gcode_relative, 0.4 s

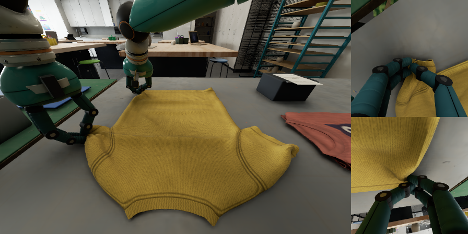R 637 140 19, 48 21 -85, -16 98 14, 0, tips 0 4 142, 12 3 143, -12 -1 146. L 381 213 19, 0 0 -100, 84 -54 0, 0, tips 0 9 144, 12 -3 146, -12 -2 147. Base. Head 0 35. Camera 192 0 198, 82 0 -57, 0 -100 0

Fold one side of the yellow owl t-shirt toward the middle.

T1 G91 G1 X0.4 Y-1.0 Z9.7 A0.9 B0.4 C0.0 S0.0
T1 M100 (thumb) 0.0 -1.5 1.6
T1 M100 (middle) 0.0 1.1 0.9
T2 G91 G1 X0.3 Y-3.2 Z18.7 A-0.1 B-0.1 C0.5 S0.0
